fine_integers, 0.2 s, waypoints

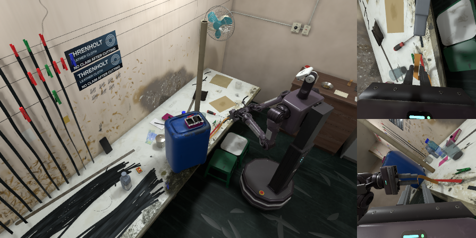R 526 86 170, 7 100 0, 63 -4 -78, 30. L 525 181 173, 60 -3 -80, -80 4 -60, 15. Base. Camera -554 1501 1706, 60 -40 -69, -55 -84 1
52622,8622,17035,-15262,-4839,-5832,3000,52503,18083,17272,-18155,19022,-6358,1483,0,0,0

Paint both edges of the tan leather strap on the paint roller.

52630,8709,17066,-15276,-4836,-5844,3000,52407,17986,17939,-17757,18971,-6641,1297,1,1,0
